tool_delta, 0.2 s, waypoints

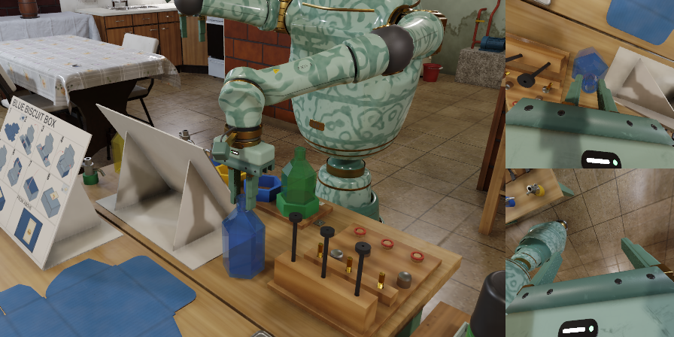R -215 244 1682, 0 100 0, -63 0 78, 110. L -16 415 764, -1 100 0, -78 -1 62, 28. Base. Camera 590, 0 42 91, 100 -1 0

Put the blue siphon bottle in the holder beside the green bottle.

R498501500500500500500 L490501453500501501472 B500500500
